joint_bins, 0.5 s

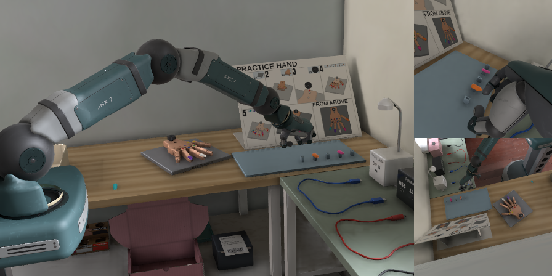R joints -27 62 60 13 34, 751 387 72, 4 40 -92, 100 1 5, 13, tips 17 27 106, 18 67 107, 7 43 75. Torso joints 568. Base. Camera 261 -938 591, 16 93 -32, 98 -19 -6

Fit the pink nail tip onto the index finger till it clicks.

128 127 130 127 128 34 128 128 128 128 128 128 128 128 128 128 227 128 128
